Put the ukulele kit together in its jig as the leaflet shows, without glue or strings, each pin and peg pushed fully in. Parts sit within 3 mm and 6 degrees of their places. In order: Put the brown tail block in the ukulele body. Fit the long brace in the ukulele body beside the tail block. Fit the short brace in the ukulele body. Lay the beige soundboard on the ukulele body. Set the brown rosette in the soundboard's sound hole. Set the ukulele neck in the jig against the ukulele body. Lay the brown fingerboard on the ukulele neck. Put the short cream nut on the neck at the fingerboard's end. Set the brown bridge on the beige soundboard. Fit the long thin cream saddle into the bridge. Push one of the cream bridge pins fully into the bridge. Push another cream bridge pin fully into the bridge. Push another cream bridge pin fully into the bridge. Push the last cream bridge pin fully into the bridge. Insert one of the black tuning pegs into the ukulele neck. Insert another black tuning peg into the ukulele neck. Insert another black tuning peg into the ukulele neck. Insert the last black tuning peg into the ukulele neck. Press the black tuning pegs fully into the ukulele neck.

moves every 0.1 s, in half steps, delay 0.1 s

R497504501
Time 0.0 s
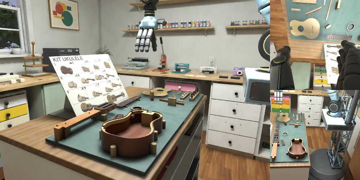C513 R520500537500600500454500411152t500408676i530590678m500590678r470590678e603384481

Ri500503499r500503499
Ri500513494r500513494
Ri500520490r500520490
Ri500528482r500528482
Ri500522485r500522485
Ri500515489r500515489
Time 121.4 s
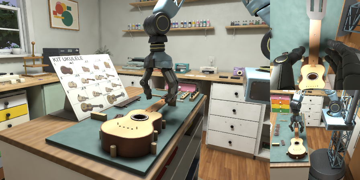C513 R526547442506600499589494455075t500451680i530555682m500549682r470555682e584390475

Rt500471494i500540479m500525495
Rt500486496i500517488r500517488
hold
hold
R490504515t500503500m500497500
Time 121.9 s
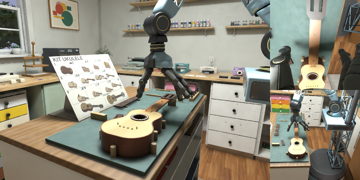C513 R526547442506600499589494455152t500408676i530624658m500590678r470624658e584390475

R480506530t500507500m500493500
R471506544499500502500t500510500m500490500
R468508551t500510499m500489499
R465508556t500509499m500489499
R461508559t500508500m500489500
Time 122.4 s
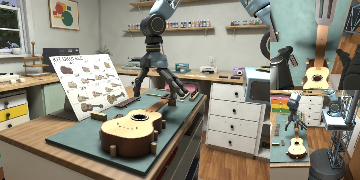C513 R521547449506600498589494455138t500417676i530625657m500579678r470625657e583392480

R460508561t500507500m500490500
R460508561501502503500t500507500m500489500
R462508562t500507499m500489500
R462508562t500507499m500488500
R462508562t500508499m500488500
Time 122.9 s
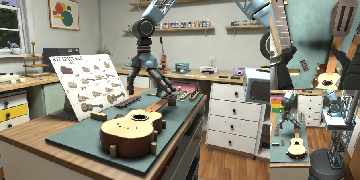C513 R512549464505600498589495455111t500428676i530625657m500563678r470625657e581397489

R460508561t500508500m500488500
R460508561t500509500m500488497
R460510561t500509500m500488491
R462514562499502502500t500510500m500489487
R465520561t500510500m500490485
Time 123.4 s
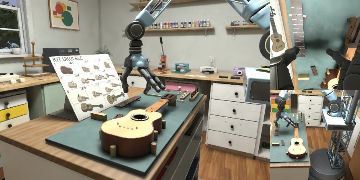C513 R502550480505600498589495455082t500439676i530625657m500544675r470625657e578404497

R465526556t500510500m500496492
R468532551t500510496m500497495
R475538537t500511490
R483542525501500503500t500511486
R490544511t500510487
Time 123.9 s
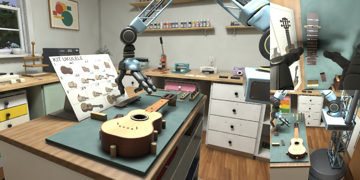C513 R494557493505600497589495454057t500454673i530625657m500534661r470625657e574413505

R496538504t500507498i500499501m500495498r500498502
R497532501t500497503i500500499m500500499r500500499
R499524502t500498499i500500499m500501500
Rt500501496i500500499m500500501r500500499
R497506501t500504498i500496503m500493498r500499500
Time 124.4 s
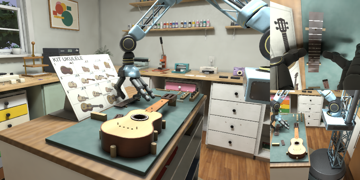C513 R493565494504600497589496454048t500461664i530623658m500533659r470622659e570418507

Rt500501497i500501500m500501500r500504496
R497504501t500500498i500501500r500503497
R498502504r500507494
R504490513501500498500
R511482523
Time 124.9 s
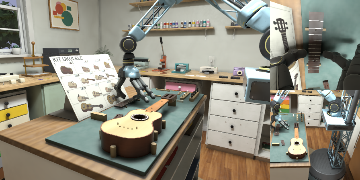C513 R493565494503600498589496454046t500464659i530625657m500533660r470618663e570418507

R509500522r500505496
R504526513
R498528504
R497514501
hold
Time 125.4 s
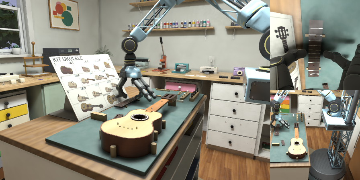C513 R495566498504600498589495454047t500464658i530625657m500534660r470625657e571418508

hold
hold
hold
R497516501500498500500
R496530500
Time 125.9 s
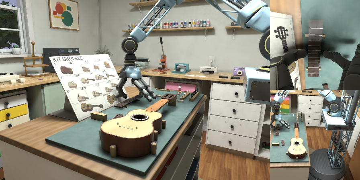C513 R495566498504600498589496454047t500464658i530625657m500534660r470625656e571418508

R497528501
hold
hold
hold
Rt500501499m500499500
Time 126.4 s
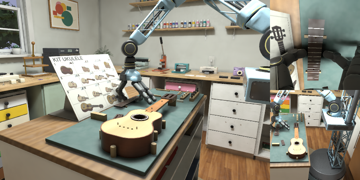C513 R495570498504600498589496455047t500464658i530625657m500534660r470625656e569420509

Rt500504499m500495500
Rt500504500
hold
Rt500505500m500496500
Rt500505500m500496500
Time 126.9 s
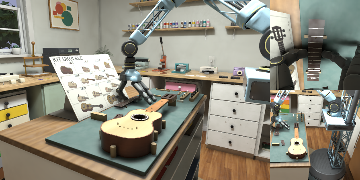C513 R495570498504600498589496455039t500467658i530625657m500529660r470625656e569420509

Rt500501500m500500501
Rt500502499i500498502m500496499r500498502
Rt500504497i500494505m500491496r500493506
Rt500507497i500493506m500488495
R497500501i500492506r500493506
R497476501t500507498i500492506m500488496r500492506
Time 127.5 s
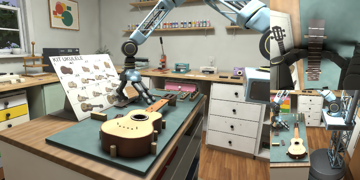C513 R495570498504600498589496455035t500469657i530620661m500528659r470620661e569420509

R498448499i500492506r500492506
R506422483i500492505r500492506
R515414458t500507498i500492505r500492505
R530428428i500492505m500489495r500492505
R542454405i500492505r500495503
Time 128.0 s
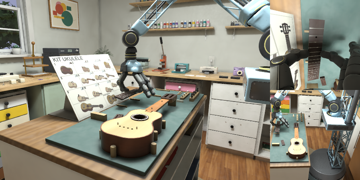C513 R497556494504600498589496455031t500471657i530608670m500526660r470610669e576411504

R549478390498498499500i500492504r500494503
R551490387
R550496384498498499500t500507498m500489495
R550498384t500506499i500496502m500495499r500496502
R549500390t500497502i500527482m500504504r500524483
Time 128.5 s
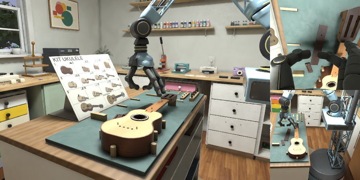C513 R510548467503600499589497455015t500477656i530598675m500516655r470601674e581397489

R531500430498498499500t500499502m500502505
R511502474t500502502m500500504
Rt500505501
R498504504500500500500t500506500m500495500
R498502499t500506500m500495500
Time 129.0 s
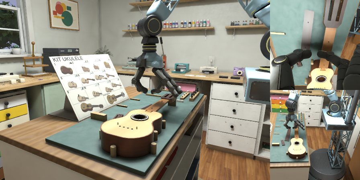C513 R517548452503600499590496456013t500479658i530624658m500516660r470624658e582393482

R498490499t500497500m500506500
R497472501t500492500m500511500
R497456501t500487500m500514500
R497454501t500486502m500513500
R496468503t500487501m500512500
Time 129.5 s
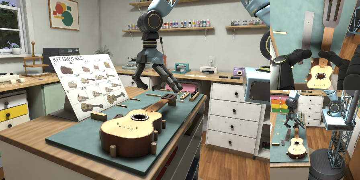C513 R517542452503600499590497456022t500476658i530625657m500522660r470624657e586390480

hold
R497500501
hold
Rt500499499
R494508504500520500500
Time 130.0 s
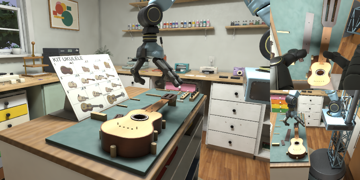C513 R517538452503600499590497456046t500464658i530625657m500534660r470624657e589388479

R487516509499554497500
R483522512499580497500
R482524513499590497500
R485524512500590500500
R484522514500590500500
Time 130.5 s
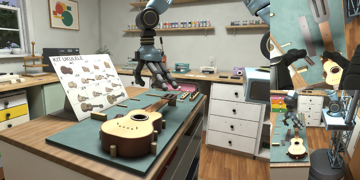C513 R515541454504600497559495419046t500464658i530625657m500534660r470624657e585389476

R484522514500590500500
R484524514498590499500
R485524512499590502500
R485524512499590502500
R485522512499588502500
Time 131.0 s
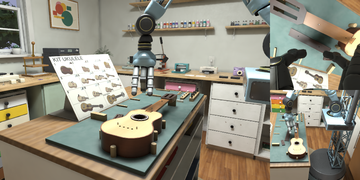C513 R511547457501600495481495402046t500464658i530625657m500534660r470624657e580390470

R485524512500588500500
R485524512500590500500
R483524512501590503500
R483524512501590503500
R485524512501590503500
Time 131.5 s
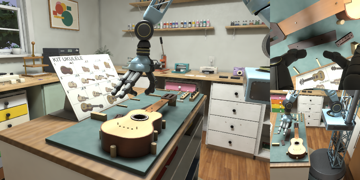C513 R507552460496600496416494446046t500464658i530625657m500534660r470624657e574391462

R483524512501590503500
R484526510501588503500
R484532510502588501500
R485540512504588502500
R486546511504570502500
